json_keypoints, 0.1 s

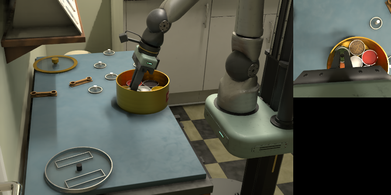R 438 46 921, 34 0 -94, 1 -100 0, 11. Base. Camera 638 1080 1452, -20 -86 -48, -98 22 2
{"arm": {"points": [397.1, 45.3, 1033.9, 438.2, 61.1, 921.2, 438.4, 30.6, 921.1]}, "base": [0.0, 0.0, 0.000]}

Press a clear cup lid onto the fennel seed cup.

{"arm": {"points": [397.2, 45.4, 1031.9, 438.3, 56.0, 919.2, 438.5, 35.9, 919.2]}}
